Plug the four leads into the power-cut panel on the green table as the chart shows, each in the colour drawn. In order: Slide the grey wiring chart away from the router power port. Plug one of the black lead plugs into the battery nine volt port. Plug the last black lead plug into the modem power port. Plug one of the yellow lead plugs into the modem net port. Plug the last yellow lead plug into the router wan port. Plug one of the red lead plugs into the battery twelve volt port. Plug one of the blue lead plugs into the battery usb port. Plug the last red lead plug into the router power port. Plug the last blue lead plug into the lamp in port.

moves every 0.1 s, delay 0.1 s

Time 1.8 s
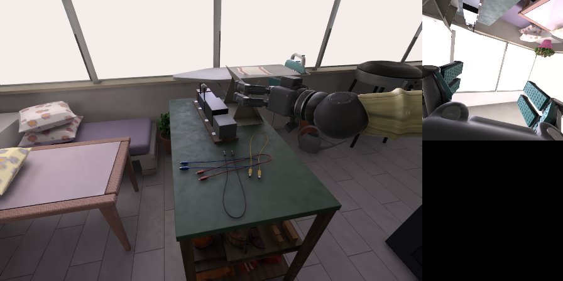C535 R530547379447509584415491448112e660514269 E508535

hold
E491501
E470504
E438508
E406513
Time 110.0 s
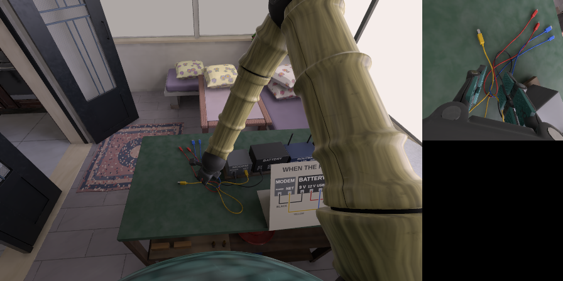C545 R495684376485593533559482578036e538515361 E488545

Re471492491
Re472493491
Re474494491
Re475495491
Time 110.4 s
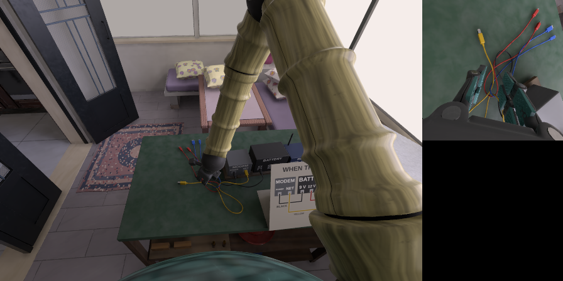C545 R495684376486594532559482579036e526512357 E488545

R500500499e476496491
Re477497491
Re478497491
Re478498491
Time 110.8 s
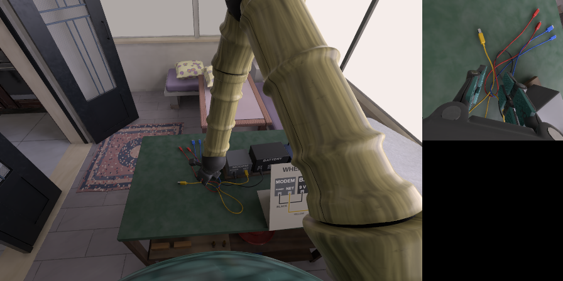C545 R495684376486593533559482578036e519511355 E488545

Re478498491
Re479499491
Re479500490
Re479500490
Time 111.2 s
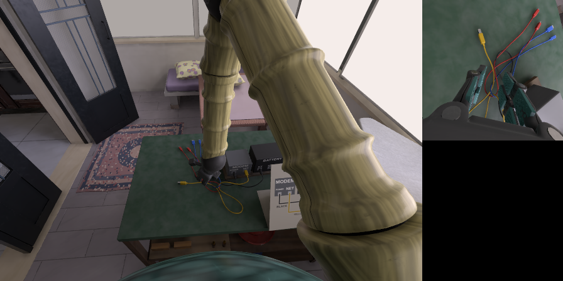C545 R495684377486593533559482578036e508510350 E488545

R500500499e479501490
Re479501490
Re480501490
Re480502490
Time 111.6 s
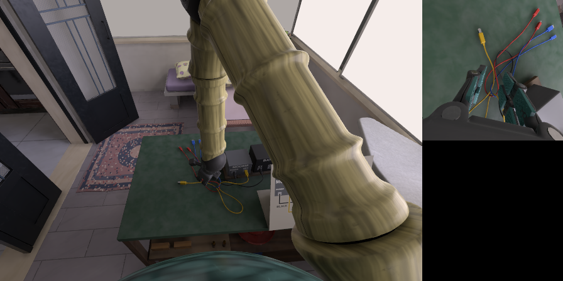C545 R495684376486593533559482578036e499511346 E488545

R496500501499497499506e482502491
R480502507496486494500e490501495
R465504513492476489500
R461508514488473487500
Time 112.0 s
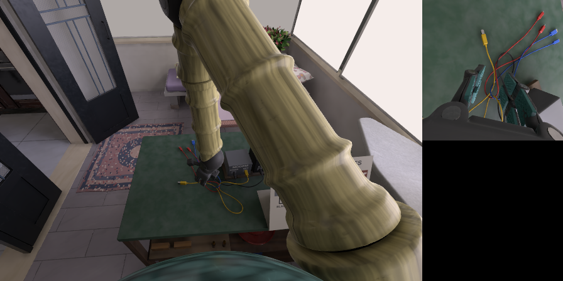C545 R489685379487596527546482587042e494511344 E488545

R464511514485475487500
R469517513486479490500
R475522512490484493500
R483526507495491496500
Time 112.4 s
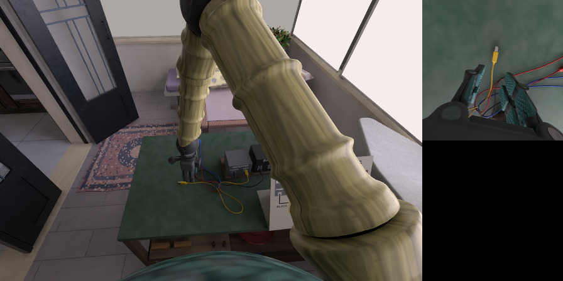C545 R474691384498600503511497599042e504523355 E488545

R489525502498497499500
R495518499
R499511500
hold
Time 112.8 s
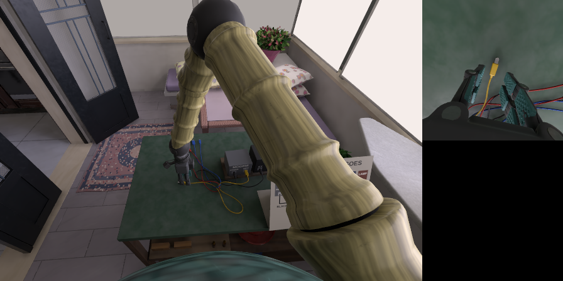C545 R470701386501600499505500600042e502531358 E488545

R500501500
R500500499
hold
hold
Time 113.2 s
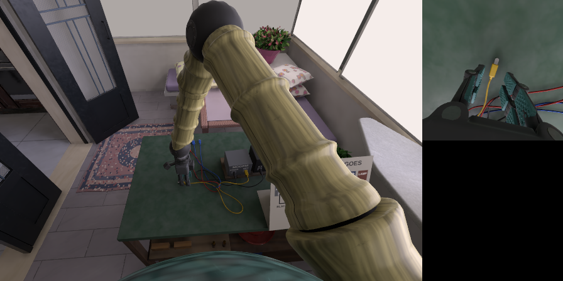C545 R470701386500600500505500600042e502531358 E488545

hold
R500500500500500500492
R500501501497500500500
R500502502493500500500
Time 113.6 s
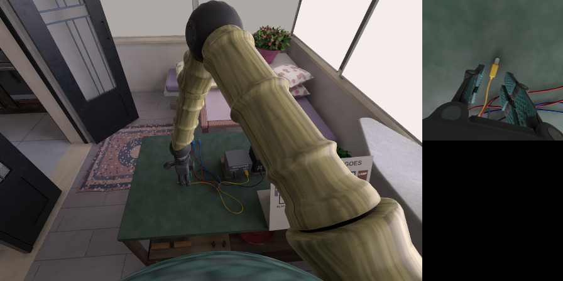C545 R470702386500600499505501600034e504532359 E488545

R501503504490500501493
R501504505489500501500
R500504504489500501500
R500503503489500501492
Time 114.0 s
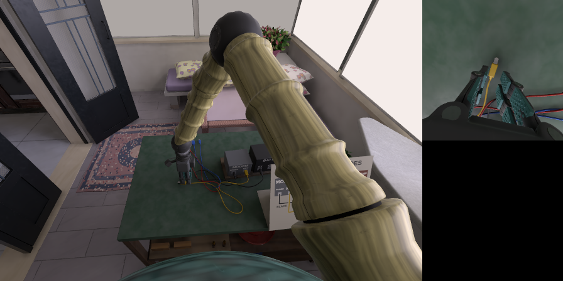C545 R470703387500599484505516599027e519541367 E488545

R500503503489500501500
R501504504489500500500
R501504503489501500500
R500503502
